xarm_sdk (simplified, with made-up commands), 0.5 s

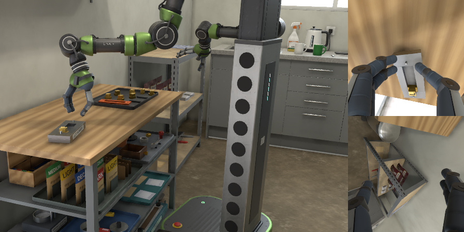R 370 -295 167, 75 -19 -64, 61 58 54, 126, tips 0 -75 146, 12 74 147, -12 74 147. L 363 555 72, 14 12 -98, -97 -19 -17, 33, tips 0 26 146, 12 -25 147, -12 -24 147. Base. Camera -626 1486 450, 50 -82 -28, -85 -53 4
right.set_servo_cartesian([370.1, -295.0, 166.9, 139.7, 33.7, 108.8])
right.set_gripper_position(850)
right.move_thumb(0.0, -74.9, 145.6)
right.move_index(11.5, 73.7, 146.7)
right.move_middle(-11.5, 73.7, 146.7)
left.set_servo_cartesian([362.6, 555.3, 72.4, -170.4, 5.2, -77.8])
left.set_gripper_position(222)
left.move_thumb(0.0, 25.7, 145.8)
left.move_index(11.5, -25.0, 146.5)
left.move_middle(-11.5, -23.7, 146.7)
base.move(0.0, 0.0, 0.0)

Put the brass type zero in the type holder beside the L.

right.set_servo_cartesian([369.8, -295.3, 166.9, 139.7, 33.6, 108.8])
right.move_thumb(0.0, -74.8, 145.6)
right.move_index(11.5, 73.6, 146.7)
right.move_middle(-11.5, 73.6, 146.8)
left.set_servo_cartesian([426.4, 413.3, 71.6, -159.7, -0.9, -68.9])
left.set_gripper_position(221)
left.move_thumb(0.0, 25.8, 145.7)
left.move_index(11.5, -25.0, 146.6)
left.move_middle(-11.5, -23.9, 146.7)
